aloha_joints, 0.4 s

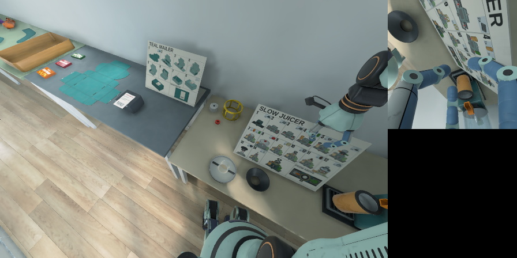R joints 19 4 106 -6 64 55, 365 -161 1044, -9 -12 -99, 32 -94 9, 37, tips 0 -12 146, 30 17 147, -29 17 146. Torso joints 228. Base. Camera 42 226 1462, 52 12 -85, 23 -97 0
[0.334, 0.065, 1.851, -0.096, 1.110, 0.968, 0.26, 0.000, -0.012, 0.146, 0.030, 0.017, 0.147, -0.029, 0.017, 0.146, 0.228, 0.000, 0.000, 0.000]

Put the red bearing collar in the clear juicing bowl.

[0.127, 0.124, 1.714, -0.058, 1.217, 0.968, 0.27, 0.000, -0.012, 0.146, 0.030, 0.017, 0.147, -0.030, 0.017, 0.146, 0.228, 0.000, 0.000, 0.000]
